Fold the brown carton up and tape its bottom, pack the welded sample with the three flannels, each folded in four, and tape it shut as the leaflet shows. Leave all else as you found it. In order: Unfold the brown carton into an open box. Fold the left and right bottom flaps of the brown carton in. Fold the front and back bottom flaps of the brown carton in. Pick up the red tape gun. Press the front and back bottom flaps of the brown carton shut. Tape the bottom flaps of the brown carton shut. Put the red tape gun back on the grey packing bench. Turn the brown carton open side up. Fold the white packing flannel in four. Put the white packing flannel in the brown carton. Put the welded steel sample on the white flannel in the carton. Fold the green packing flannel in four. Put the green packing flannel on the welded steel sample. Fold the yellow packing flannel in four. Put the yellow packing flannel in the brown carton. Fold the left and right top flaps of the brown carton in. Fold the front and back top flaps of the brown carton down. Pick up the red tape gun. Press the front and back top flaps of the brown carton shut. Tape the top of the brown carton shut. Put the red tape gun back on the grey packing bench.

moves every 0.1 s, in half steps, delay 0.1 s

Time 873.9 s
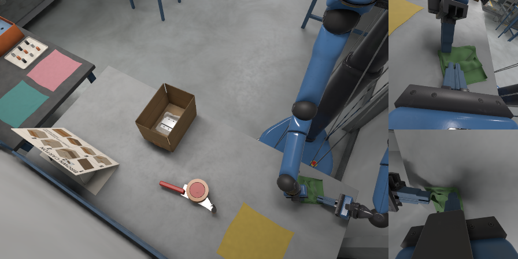C565 R613810300553584488417554508000e604735379 L629805298426552543545491589003e700746342

L508502498
L510500499
L512500500
L510502499
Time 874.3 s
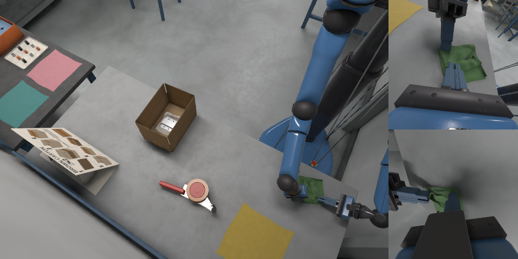C565 R613810300553584488417554508000e604735379 L631806298426552543545491589003e701746343

L511502497
L511500497
L510500499
L507502500
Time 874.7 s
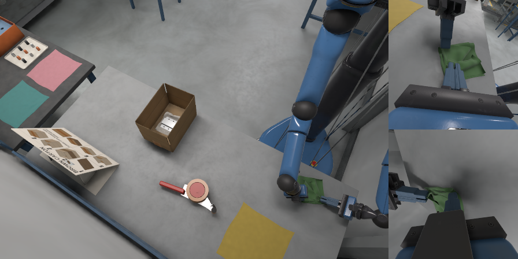C565 R613810300554584488417555508000e604735379 L633806298426552543545491589003e702746343

hold
L503500499
hold
R502504501
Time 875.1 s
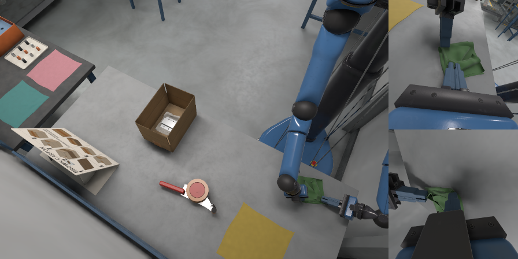C565 R614810300554584488417555508000e604735379 L634806298426552543545491589003e702746343

L500500500500500500515
R499504502
L500498500
R499506502
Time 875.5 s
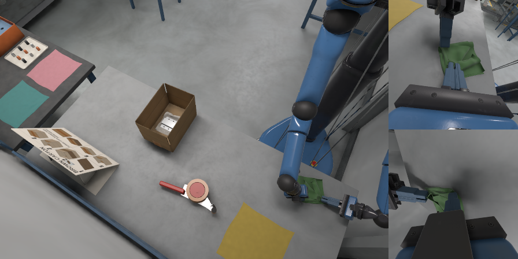C565 R614810300554584488417555508000e604735379 L634806298426552543545491589009e702746343

hold
hold
hold
L506498499
L513496498
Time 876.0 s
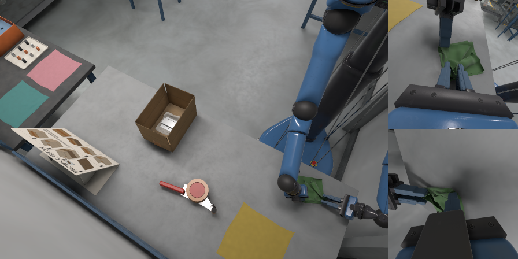C565 R614811300554584488417555508000e604735379 L635806298426552543545491589018e702746343

L518496497
R499504502 L524494496
L522490495496494495500
L518486494493488489500
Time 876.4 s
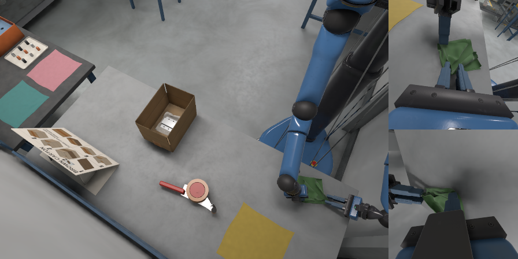C565 R614810300554584488417555508000e604735379 L639805297426552542544492589018e704747344

L517486496491486485500
L516486493489484484500
L510488495491486488500
L507492497494490491500
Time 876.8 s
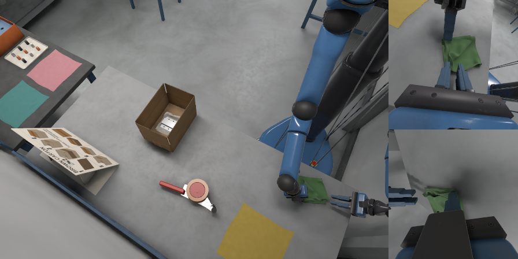C565 R614810300554584488417555508000e604735379 L643801296428563529533494594018e707750353

R502506501 L504496498496494495500
hold
hold
R499504502
hold
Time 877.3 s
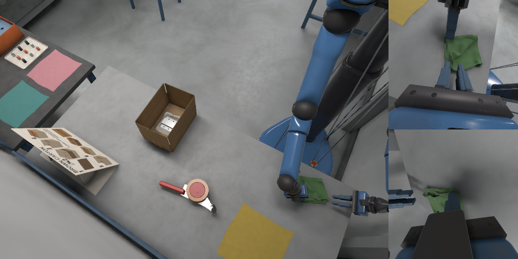C565 R614810300554584488417555508000e604735379 L644801296429566525529496595018e708751357

R500500500500500500510
R498494499500500500508
R493486500500500500515
R491476504497496501500
R494472510492490502513
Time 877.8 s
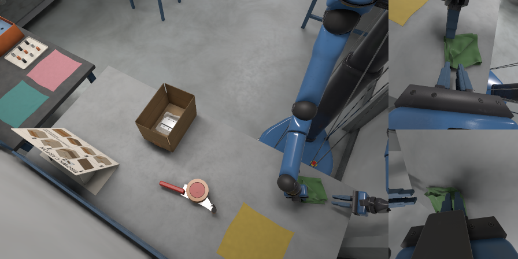C565 R613809300554584488417555508010e604736379 L644801296429566525529495595018e708751357

R497478520485484502500
R502486527480478502509
R504490531480476502500
R504490531480476502504
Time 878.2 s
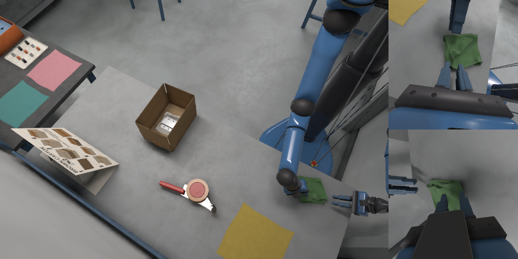C565 R612804304554583486416553493032e605741386 L644801296429566525529495595018e708751357

R503492525483480501500
R504494517488486500500
R504496509494492499500
R501498503
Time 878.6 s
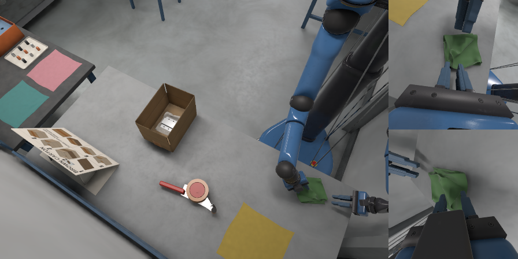C565 R613802309555582484418550474036e607745393 L644801296429566525529495595018e708751357

hold
hold
R501500503502504501500
R500502504504510500500
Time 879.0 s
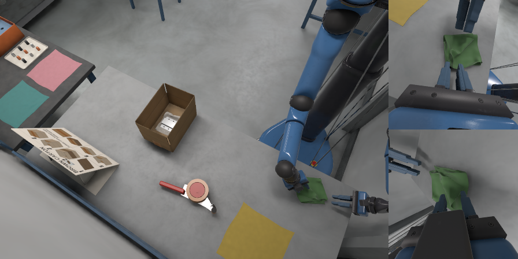C565 R613802309556581483418550472036e607745394 L644801296429566525529495595018e708751357

R501502506506514499500
R502500508506520499497
R503502511508526498500
R504502512510528499500
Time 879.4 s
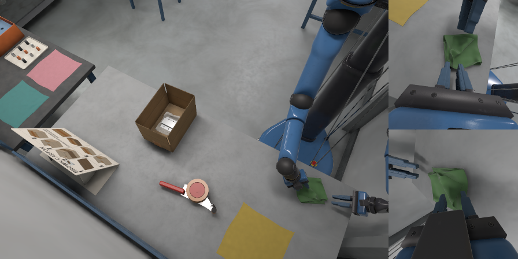C565 R613803311554582481416551483036e608746397 L644801296429566525529495595018e708751357

R503502511510528499500
R503504511510528499500
R504506509510528499500
R504508509508528498500
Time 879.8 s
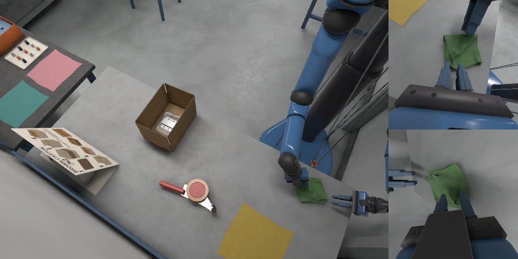C565 R614804313549583475415552509033e611749403 L644801296429566525529495595018e708751357

R505512503507522497500
R509516496506516499500
R514512492
R519504493
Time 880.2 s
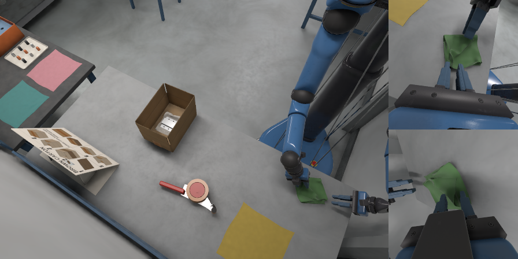C565 R615806314546584472418553524033e612750406 L644801296429566525529495595018e708751357

R519500493500500500500
R517500492
R513500494
R509500496
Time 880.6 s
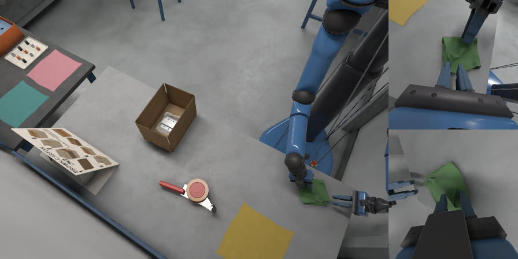C565 R619807312546584472419553525033e613750405 L644801296429566525529495595018e708751357

hold
hold
hold
L494500499499500497497
L488498497499500497494
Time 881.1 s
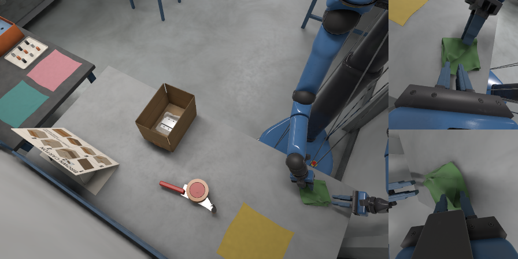C565 R620807311546584472419553525033e613750405 L644801296429566525529495595018e708751357

L480498497499502497500
L474500496499504494490
L468500494498504492500
L465498495498502492493
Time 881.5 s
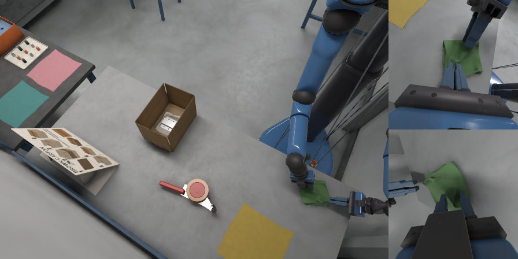C565 R620807311546584472419553525033e613750405 L639801295432568526531495595007e706750355

L464500494498502492500
L465506495498504492500
L471514498
L477524502499500497500
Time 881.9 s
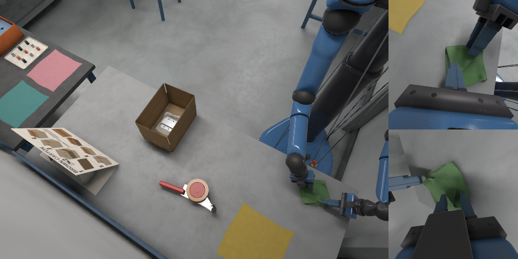C565 R620807311546584472419553525033e613750405 L631801293437573526533494594000e701749350

L483528504498500499500
L486526503
L491520504
L493512503
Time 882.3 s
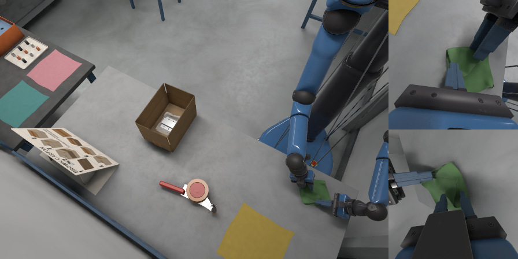C565 R620807311546584472419553525033e613750405 L627807294438574526533495594000e699748349

L497506501
hold
hold
hold
hold
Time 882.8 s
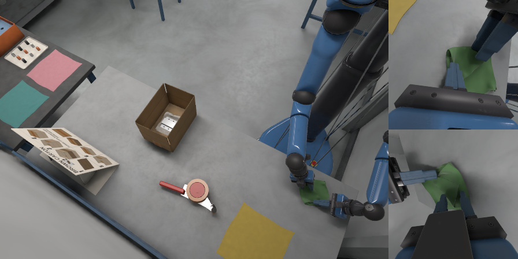C565 R620807311546584472419553525033e613750405 L626809294438574526533495594000e699748348

L499502502
hold
L497502501
L496502502
L496504502
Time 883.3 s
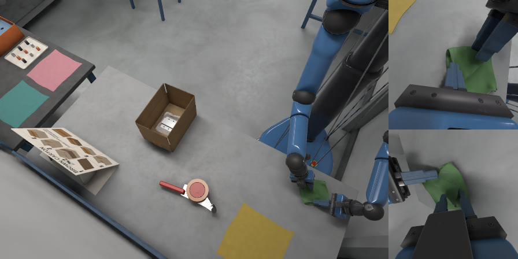C565 R620807311546584472419553525033e613750405 L626809294438574526533495594000e699748348

hold
L497504501
hold
hold
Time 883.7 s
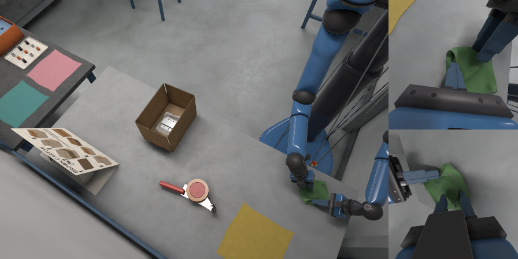C565 R620807311546584472419553525033e613750405 L625810295438574526533495594000e698747348

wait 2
R504498498
R507498497
R509500496 L499504502
R511500493
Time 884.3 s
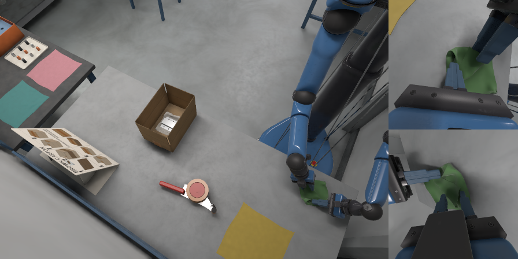C565 R621807311546584472419553525033e614750405 L625810295438574526533495594000e698747348

R513498494
R513498494
R513500494
R511500493
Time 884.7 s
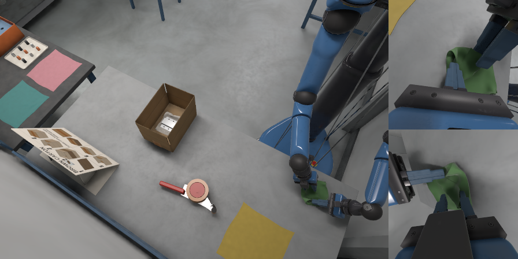C565 R624806310546584472419553525033e614749404 L625810295438574526533495594000e698747348

R510500495 L499504502
R508500498
hold
R500500500
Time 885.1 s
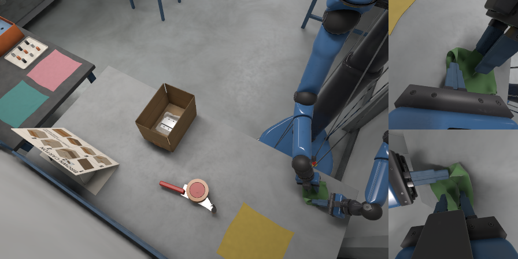C565 R626806309546584472419553525033e615749403 L625810295438574526533495594000e698747348

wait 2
R494500499500500500491 L499506502
R489500498500500500483
R488502500
R490504501500500500477 L500504500
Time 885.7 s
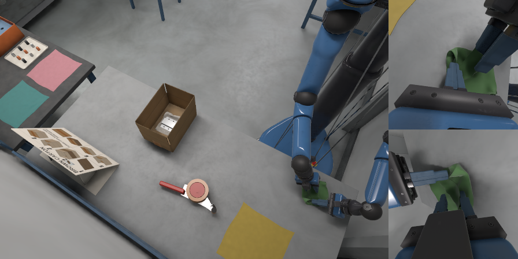C565 R625806309546584472419553525033e614749403 L625810295438574526533495594000e698747348

R493504500
R494504501 L499506502
R497502501
hold
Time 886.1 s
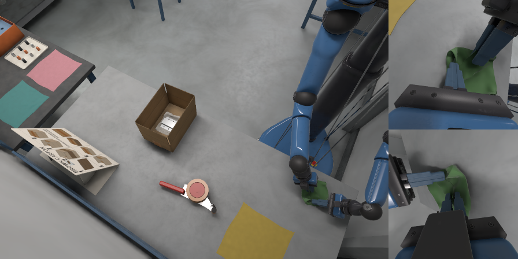C565 R623807309546584472419553525010e614749403 L625810295438574526533495594000e698747348

R500500500500500500490 L500504500
hold
L499506502
hold
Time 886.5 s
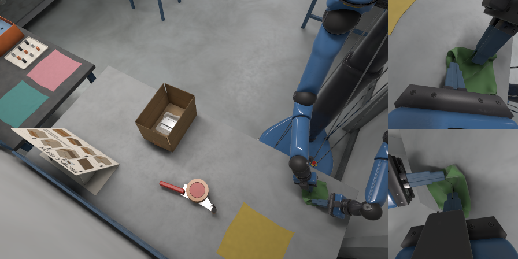C565 R623807309546584472419553524002e614749403 L625810295438574526533495594000e698747348

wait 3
R497500501
R494500501
R492500502
R488500504
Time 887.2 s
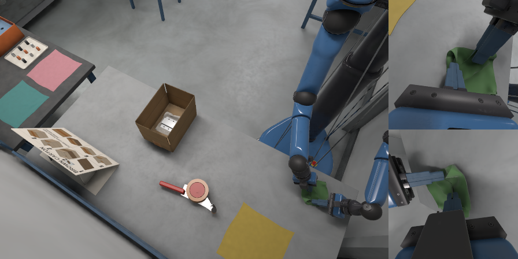C565 R623807309546584472419553524002e614749403 L625810295438574526533495594000e698747348

R487500506
R487500506
R491494504
R494488501
